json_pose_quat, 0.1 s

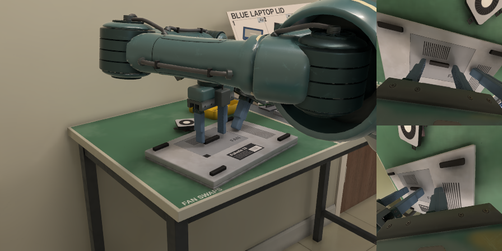R 429 -68 36, 0 50 -87, 0 -87 -50, 0. L 428 29 43, 0 -1 -100, 0 -100 1, 65. Base. Camera -198 721 425, 66 -65 -36, -71 -71 -2
{"right": {"position": [0.429, -0.068, 0.036], "rotation": [0.260, -0.966, 0.001, -0.002], "gripper": 0.000}, "left": {"position": [0.428, 0.029, 0.043], "rotation": [0.003, 1.000, 0.001, 0.000], "gripper": 0.065}, "base": [0.000, 0.000, 0.000]}

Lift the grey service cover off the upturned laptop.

{"right": {"position": [0.428, -0.067, 0.024], "rotation": [0.258, -0.966, 0.001, -0.001]}, "left": {"position": [0.428, 0.029, 0.035]}}
